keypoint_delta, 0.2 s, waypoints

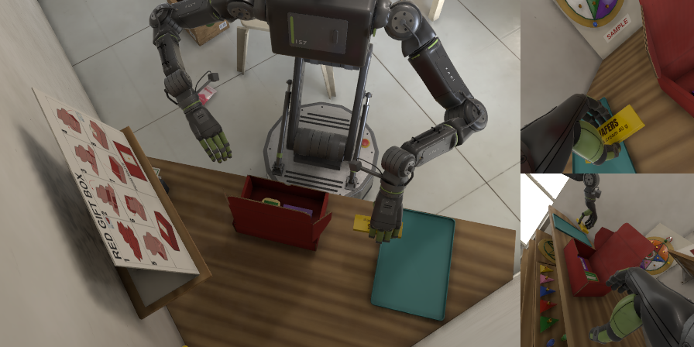R -248 1338 683, 15 91 -38, 56 -39 -73, 79, tips 15 0 125, 21 94 125, 4 94 126, -12 95 121, -28 95 107. L 191 1354 432, 1 100 -1, 25 1 97, 40, tips 16 -17 124, 21 -73 125, 4 -73 125, -13 -72 121, -27 -70 109. Base. Camera 2315, -9 91 40, 100 9 0

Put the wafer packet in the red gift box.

R499500500503498498498501504t500500500i500500500m500499500r500500500l500500500 L430490569496500488504500516t500492499i500503500m500501500r500501500l500500500 B500500500
